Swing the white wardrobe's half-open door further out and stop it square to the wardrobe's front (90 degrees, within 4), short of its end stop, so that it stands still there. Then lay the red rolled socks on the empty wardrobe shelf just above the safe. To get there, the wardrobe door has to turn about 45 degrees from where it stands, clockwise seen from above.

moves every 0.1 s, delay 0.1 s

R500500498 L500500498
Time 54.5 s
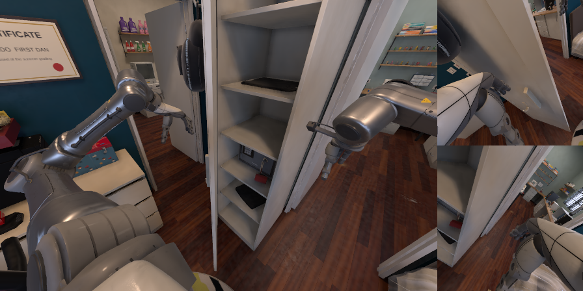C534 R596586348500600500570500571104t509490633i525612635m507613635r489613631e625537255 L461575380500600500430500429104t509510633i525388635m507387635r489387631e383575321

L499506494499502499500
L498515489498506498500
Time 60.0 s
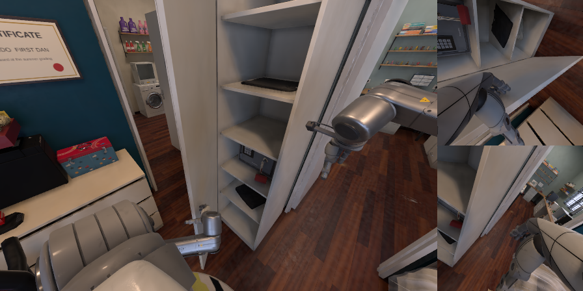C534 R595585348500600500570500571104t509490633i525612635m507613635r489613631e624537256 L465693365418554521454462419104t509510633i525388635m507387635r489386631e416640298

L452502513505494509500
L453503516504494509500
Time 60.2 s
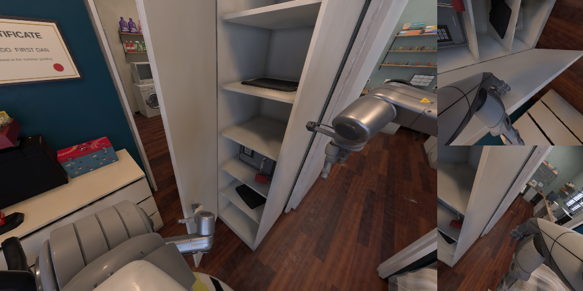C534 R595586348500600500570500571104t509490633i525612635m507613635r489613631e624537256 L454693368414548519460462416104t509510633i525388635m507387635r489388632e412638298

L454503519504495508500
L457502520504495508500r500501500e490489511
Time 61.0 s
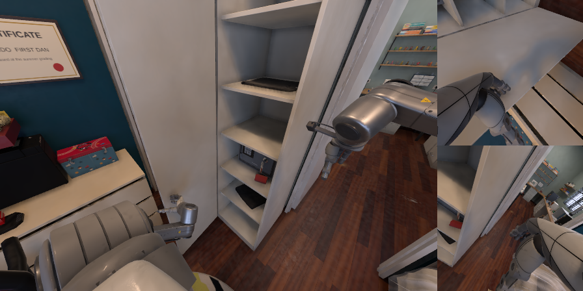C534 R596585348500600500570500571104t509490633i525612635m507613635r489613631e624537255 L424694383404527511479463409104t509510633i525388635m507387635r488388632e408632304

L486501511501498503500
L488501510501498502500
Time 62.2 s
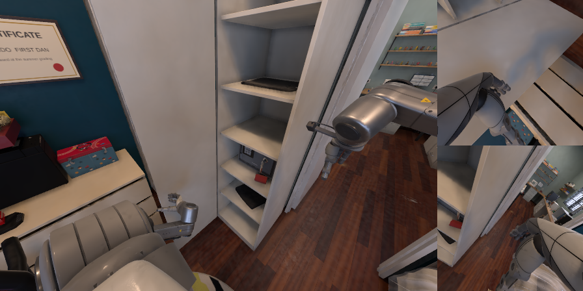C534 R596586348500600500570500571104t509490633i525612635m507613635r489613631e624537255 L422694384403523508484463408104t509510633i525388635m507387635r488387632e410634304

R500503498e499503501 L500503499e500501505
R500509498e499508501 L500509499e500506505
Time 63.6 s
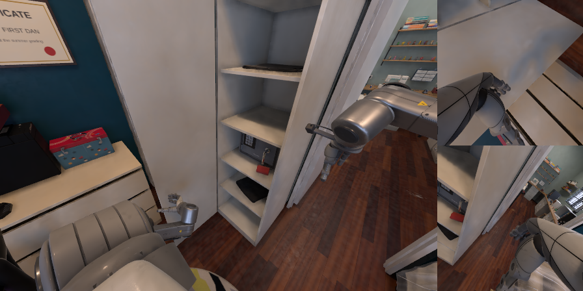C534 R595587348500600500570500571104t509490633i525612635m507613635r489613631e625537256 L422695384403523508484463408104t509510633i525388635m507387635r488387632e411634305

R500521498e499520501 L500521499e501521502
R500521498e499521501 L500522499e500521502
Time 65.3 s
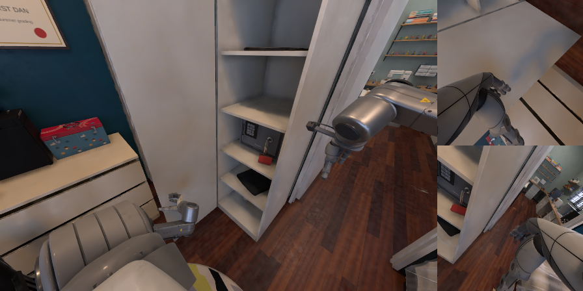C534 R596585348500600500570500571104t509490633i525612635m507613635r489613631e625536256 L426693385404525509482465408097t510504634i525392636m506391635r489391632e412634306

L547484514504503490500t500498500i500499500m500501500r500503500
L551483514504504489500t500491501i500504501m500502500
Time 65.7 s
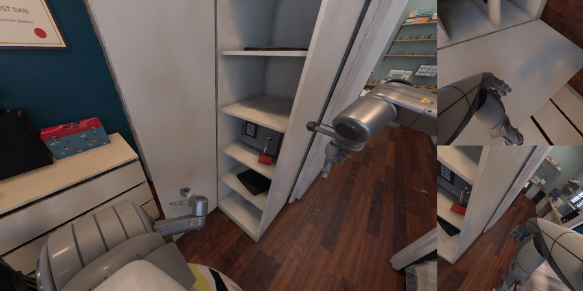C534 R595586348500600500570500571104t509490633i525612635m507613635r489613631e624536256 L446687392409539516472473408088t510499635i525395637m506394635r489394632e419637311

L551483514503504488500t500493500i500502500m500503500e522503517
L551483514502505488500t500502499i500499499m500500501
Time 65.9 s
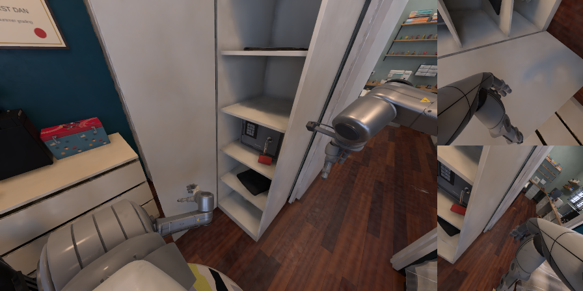C534 R595586348500600500570500571104t509490633i525612635m507613635r489613631e624536256 L457683395413546519468477408089t510500634i525394636m506395635r489394632e424638314

L551483514501505487500i500500499m500499500
L551483514502505487500
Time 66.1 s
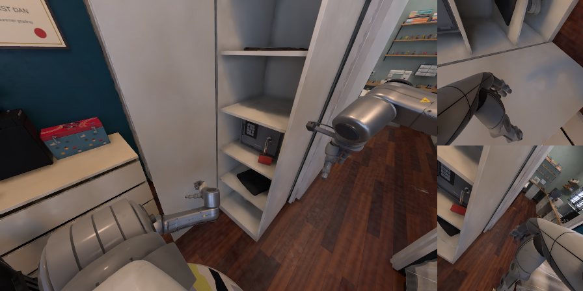C534 R595586348500600500570500571104t509490633i525612635m507613635r489613631e624536255 L467680398418553522463481409087t511498634i525395636m506395636r489394632e429639317

L550483514502505488500
L550483514501506488500
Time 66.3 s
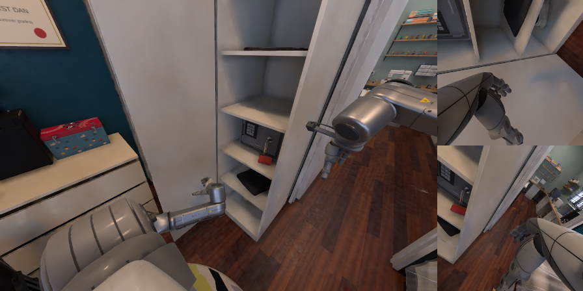C534 R595586348500600500570500571104t509490633i525612635m507613635r489613631e624536255 L478677402424560526458486410091t510502634i525395635m506395635r489394632e434640320

L551483514500506487500t500501500e526499517
L551483514500506487500e527498517
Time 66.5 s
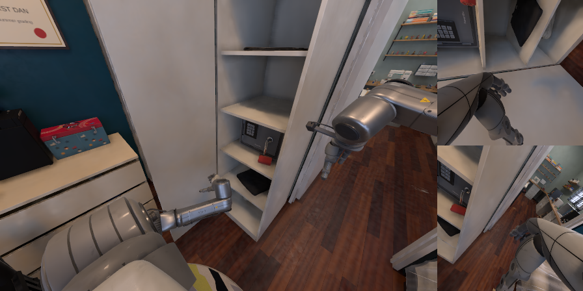C534 R595586348500600500570500571104t509490633i525612635m507613635r489613631e624536255 L489674405431566529453490412092t510502634i525395635m506395635r489394632e440640323

L550483514501506487500e528497516
L550483514500506487500e528496515
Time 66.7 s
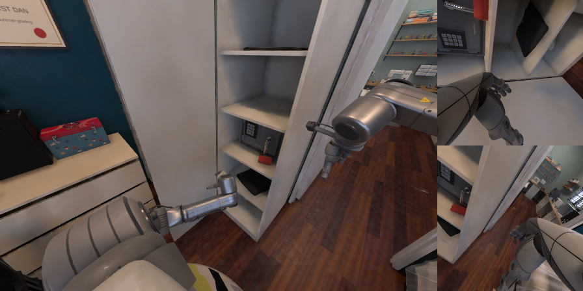C534 R595585348500600500570500571104t509490633i525612635m507613635r489613631e624536255 L500670409438572532449495414092t510503633i525395635m506395635r489394632e446639326

L550484514499506487500
L550484514499507487500
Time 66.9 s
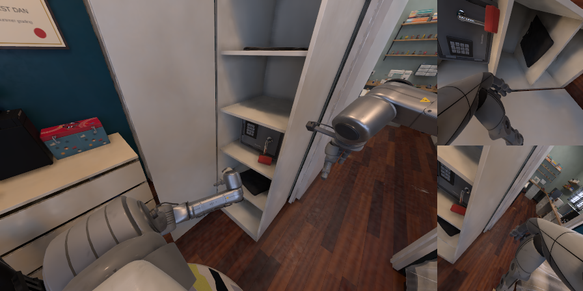C534 R595586348500600500570500571104t509490633i525612635m507613635r489613631e624536255 L511667412446577534445499416092t510503633i525395635m506395635r489394632e452638330

L550485514500507487500
L550485514499507487500
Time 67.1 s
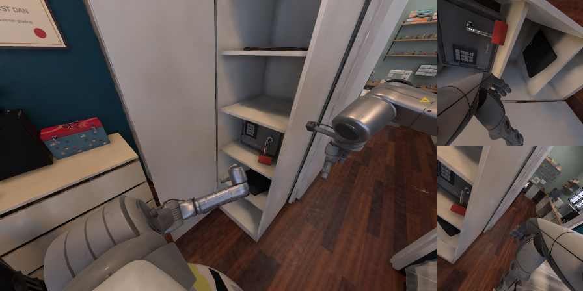C534 R595586348500600500570500571104t509490633i525612635m507613635r489613631e624536255 L519665415453581535443502418092t510503633i525395635m506395635r489394632e455638331

L550485515499507487500
L550485516499507487500
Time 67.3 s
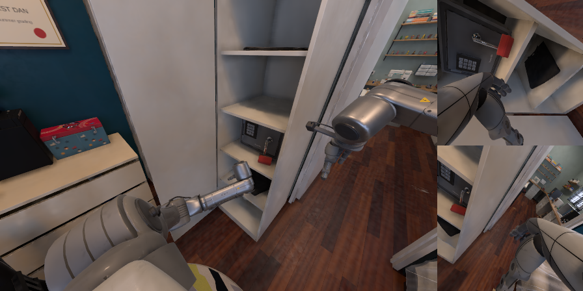C534 R595586348500600500570500571104t509490633i525612635m507613635r489613631e624536255 L532661419464586537438508422092t510503633i525395635m506395635r489394632e464636335

L550485516498507487500
L549486516498508487500
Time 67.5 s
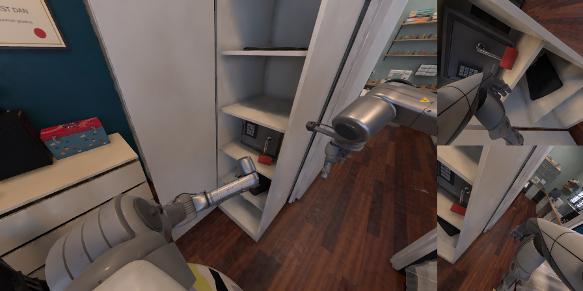C534 R595586348500600500570500571104t509490633i525612635m507613635r489613631e624536255 L543658423474589537436513424092t510503634i525395635m506394635r489394632e471633338

L549486516498508487500
L549487516498508487500e531481515
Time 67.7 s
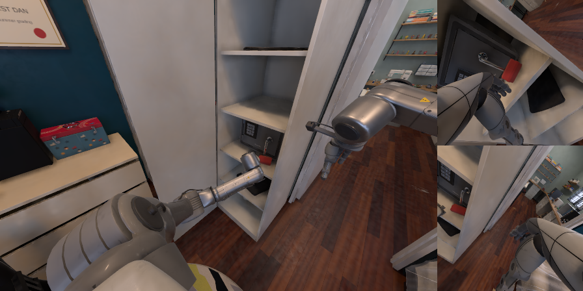C534 R595586348500600500570500571104t509490633i525612635m507613635r489613631e624536255 L554655427484591537433517428092t510503634i525395635m506394635r489394632e477630340

L549487517497508487500
L548488518497508487500
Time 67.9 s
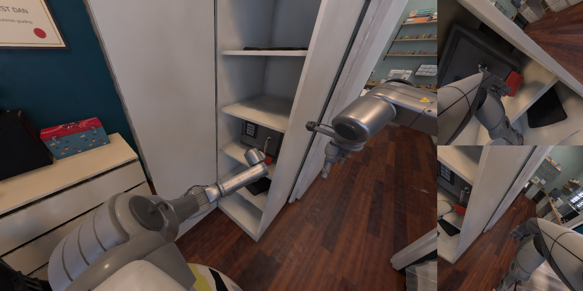C534 R595586348500600500570500571104t509490633i525612635m507613635r489613631e624536255 L565653430494593536431522431092t510503634i525395635m506395635r489394632e483626343

L545489516498508488500
L536491512498506491500
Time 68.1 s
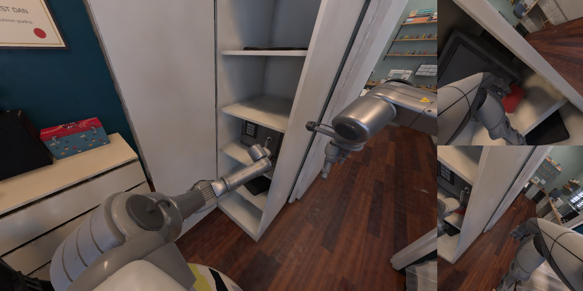C534 R595586348500600500570500571104t509490633i525612635m507613635r489613631e624536255 L575650434504594533429526434092t510503634i525395635m506394635r489394632e490621346

L523494508499504494500
L510497504
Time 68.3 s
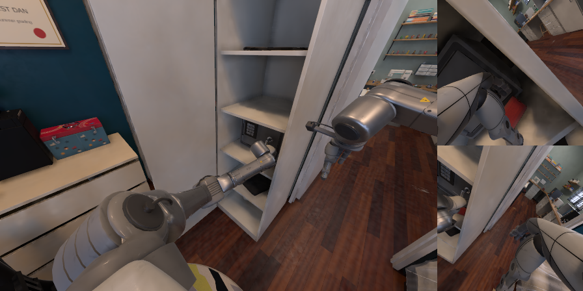C534 R595586348500600500570500571104t509490633i525612635m507613635r489613631e624536255 L582648437510594531428529437092t510503634i525395635m506394635r489394632e494618347

hold
hold
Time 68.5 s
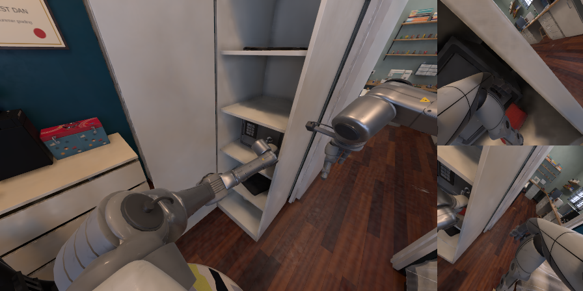C534 R595586348500600500570500571104t509490633i525612635m507613635r489613631e624536255 L584648438512594531428530438092t510503634i525395635m506394635r489394632e495617347

hold
hold
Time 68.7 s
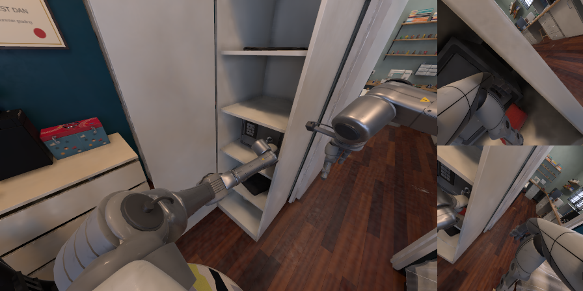C534 R595585348500600500570500571104t509490633i525612635m507613635r489613631e624536255 L584648438512594532428530438092t510503634i525395635m506394635r489394632e495617347

L500507503
L500514508
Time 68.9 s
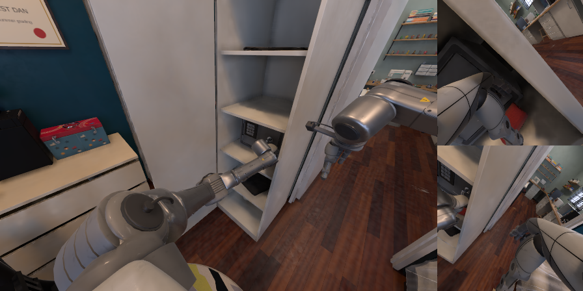C534 R595586348500600500570500571104t509490633i525612635m507613635r489613631e624536255 L584648438512594532428530438092t510503634i525395635m506394635r489394632e495617347

L500518511
L500518512501500500500
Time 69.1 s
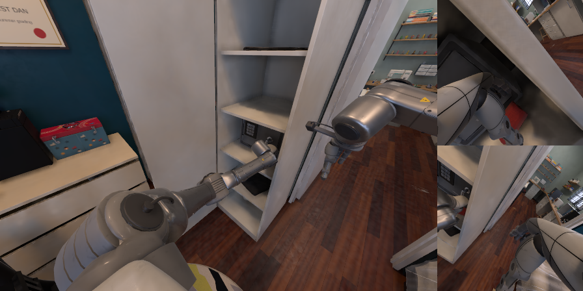C534 R595585348500600500570500571104t509490633i525612635m507613635r489613631e624536255 L584651440512594532428530437092t510503634i525395635m506394635r489394632e496617347

L501515511
L500513508
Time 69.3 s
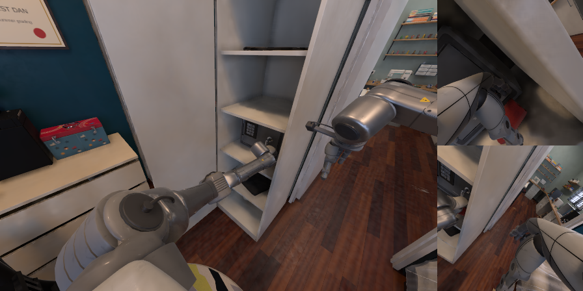C534 R595586348500600500570500571104t509490633i525612635m507613635r489613631e624536255 L584656443512594532428530438092t510503634i525395635m506394635r489394632e500614348

L500510506
L499508504t500497500i500503500m500502500r500501500
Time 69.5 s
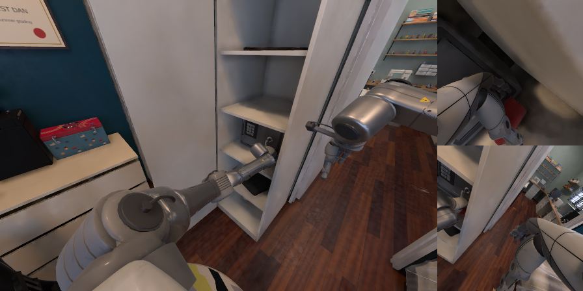C534 R595586348500600500570500571104t509490633i525612635m507613635r489613631e624536255 L584658445512594532428530438092t510503634i525395635m506394635r489394632e502612348

L500504502t501494500i500506500m500505500r500504500
L500503500t501491500i500509500m500508500r500508500
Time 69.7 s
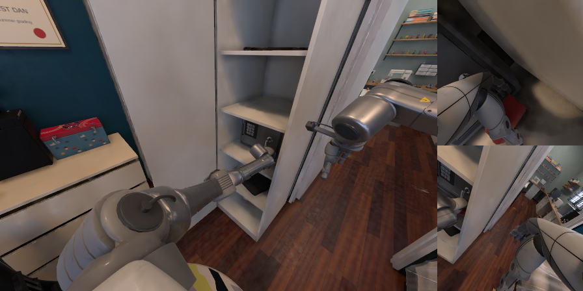C534 R595586348500600500570500571104t509490633i525612635m507613635r489613631e624536255 L584660446512594532428531438091t510502634i525396635m506395635r489395632e503612348

Lt502490500i500510500m500510500r500510500
L499503499t502489500i500510500m500511500r500510500
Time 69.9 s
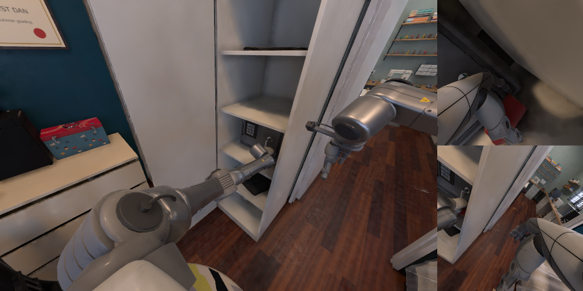C534 R595585348500600500570500571104t509490633i525612635m507613635r489613631e624536255 L584660447512594532428531438082t511498633i525401635m506400635r489399632e504611348

L500503499t502488500i500510500m500511500r500510500
L500503499t502488501i500511500m500511500r500511500
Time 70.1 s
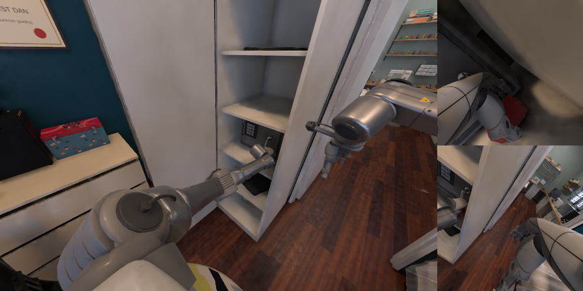C534 R595585348500600500570500571104t509490633i525612635m507613635r489613631e624536255 L584660447512594532428530438065t512490633i525410635m506408635r489407632e505611348

L500503499t502489501i500511500m500511500r500511500
L500503499t502490500i500511500m500511500r500511500
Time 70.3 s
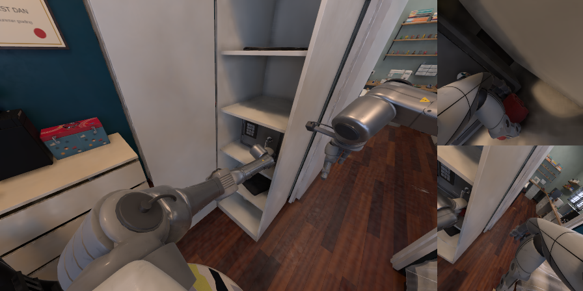C534 R595586348500600500570500571104t509490633i525612635m507613635r489613631e624536256 L584661447512594532428530438052t513484634i525416635m506416635r489414632e505610348

L500503499500500500500t502490500i500511500m500511500r500510500
Lt502490500i500505500m500506500r500506500
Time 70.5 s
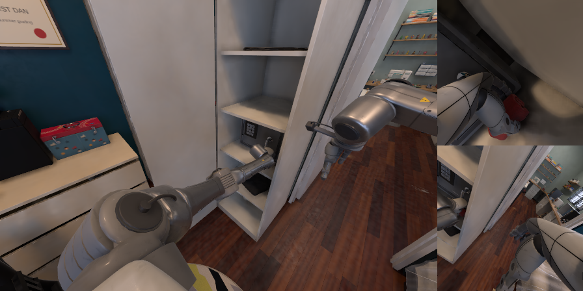C534 R595585348500600500570500571104t509490633i525612635m507613635r489613631e624536256 L584661448512594532428530438044t513481634i525421636m506421636r489421632e506610349

Lt500502500i500506500m500506500r500505500
Lt500495499i499505499m500503499r500507499
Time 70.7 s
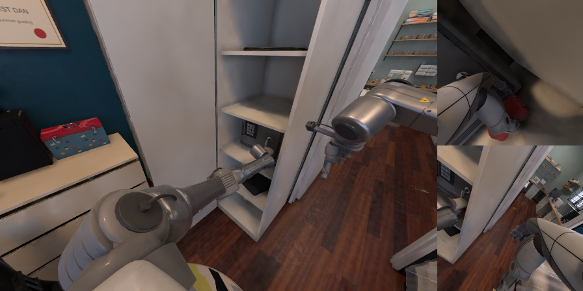C534 R595586348500600500570500571104t509490633i525612635m507613635r489613631e624536256 L584661448512594532428530438040t514480635i525423636m506424636r489424632e506610348

Lt501490498i499508498m500505498
L498502497t501485498i499509498m500505498
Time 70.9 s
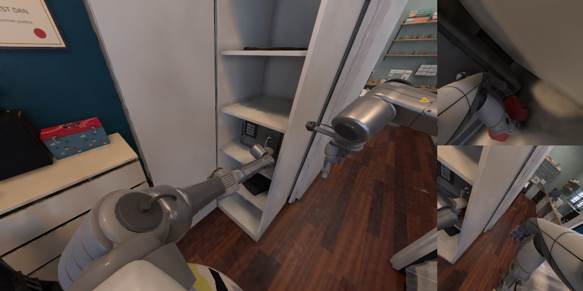C534 R595586348500600500570500571104t509490633i525612635m507613635r489613631e624536256 L584661448512594532428530438040t513481634i525424636m506425636r489428632e506610348

L494494493t501486498
L488485489t501487498r500503500
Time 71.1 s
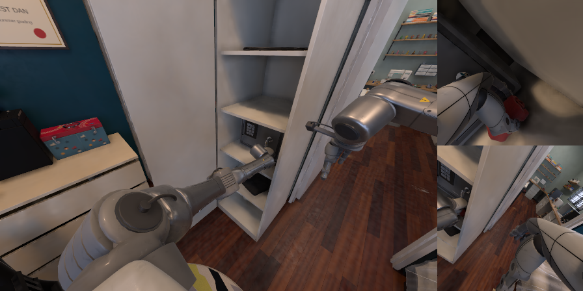C534 R595586348500600500570500571104t509490633i525612635m507613635r489613631e624536255 L584661447512594532428530438035t514478634i525427635m507426635r489429632e503611348

L484480487t501488498i500507499m500504499r500504500
L485481487t501487498
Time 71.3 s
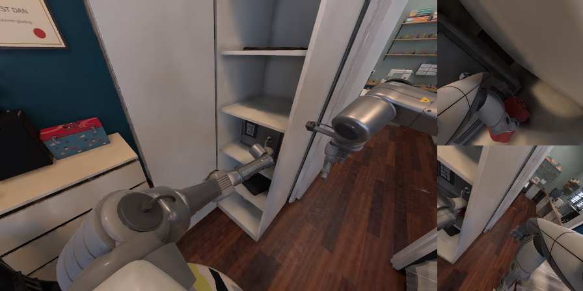C534 R595586348500600500570500571104t509490633i525612635m507613635r489613631e623536255 L581657445512594532428530438035t514478634i525427635m507427635r489429632e496616348

L491488491t501487498m500505499r500504499
Lt501487497i499507498
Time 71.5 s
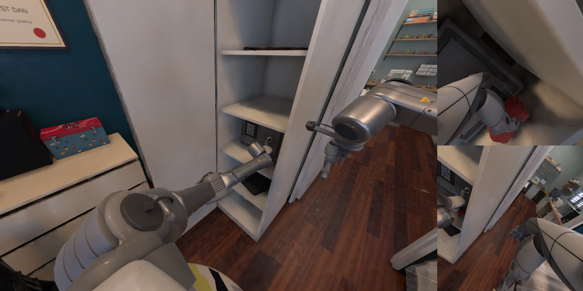C534 R595585348500600500570500571104t509490633i525612635m507613635r489613631e624536255 L579654443512594532428531438033t514477634i525428635m507427635r489430632e493618348

Lt501488498i499506498r500504499
Lt501492499i500504499m500503499
